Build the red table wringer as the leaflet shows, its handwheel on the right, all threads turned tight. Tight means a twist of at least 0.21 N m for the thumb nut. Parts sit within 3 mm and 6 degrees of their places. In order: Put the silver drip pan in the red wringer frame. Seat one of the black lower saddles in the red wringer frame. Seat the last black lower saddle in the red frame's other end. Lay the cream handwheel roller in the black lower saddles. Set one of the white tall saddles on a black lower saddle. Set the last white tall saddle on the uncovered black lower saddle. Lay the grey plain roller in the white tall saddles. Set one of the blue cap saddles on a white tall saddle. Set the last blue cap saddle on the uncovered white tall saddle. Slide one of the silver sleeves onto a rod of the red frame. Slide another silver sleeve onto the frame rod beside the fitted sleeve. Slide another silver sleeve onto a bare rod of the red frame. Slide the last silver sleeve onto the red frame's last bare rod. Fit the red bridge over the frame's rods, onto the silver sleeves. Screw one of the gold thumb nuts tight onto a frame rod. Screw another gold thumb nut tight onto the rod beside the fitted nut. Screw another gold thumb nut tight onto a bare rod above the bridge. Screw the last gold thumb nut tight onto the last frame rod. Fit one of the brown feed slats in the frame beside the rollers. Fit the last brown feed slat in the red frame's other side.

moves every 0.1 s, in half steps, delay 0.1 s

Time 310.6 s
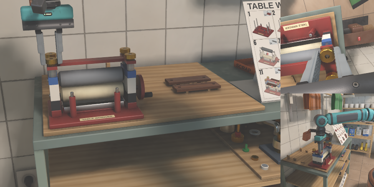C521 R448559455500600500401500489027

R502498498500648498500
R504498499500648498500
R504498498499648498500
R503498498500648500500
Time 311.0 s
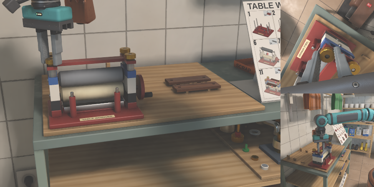C521 R448559455500600500425500566027

R503498500500648500500
R503498499500648500500
R503498499498640499500
R502498498498602500500
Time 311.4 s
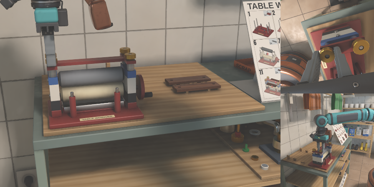C521 R448559455500600500498500600027

hold
hold
hold
R502496499500502500500
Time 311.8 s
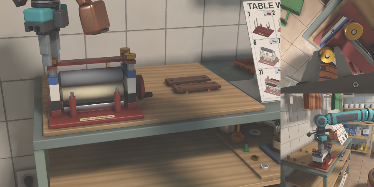C521 R448559455500600500531500595027

hold
hold
R502496499501454502510
R502496499501408502500
R502496499501372502500
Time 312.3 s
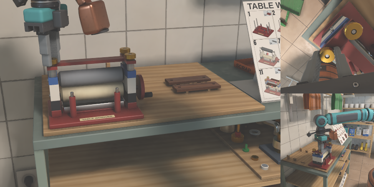C521 R448559455500600500521500598037

R504498497500358500500
R504498498500354500500
R502498499500352500500
R503496499502352501500
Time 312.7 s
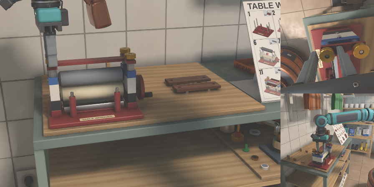C521 R448559455500600499446501584037

R501496498502352501500
R503496497501352502500
R504496498500352500500
R504496499500352500500
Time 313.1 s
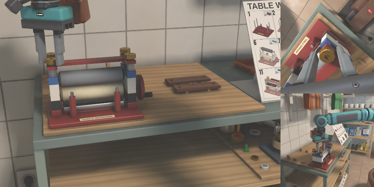C521 R448559455500600500402500517037

R502496500500354502500
R502496500500354502500
R503496499499352502500
R503496499500352500500
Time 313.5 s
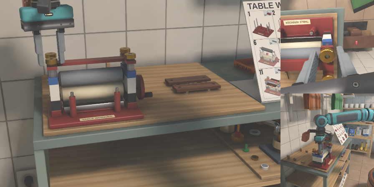C521 R448559455500600500420500440037

R501496499500352500500
R502496499500352500500
R504498498498352501500
R504498499498352500500
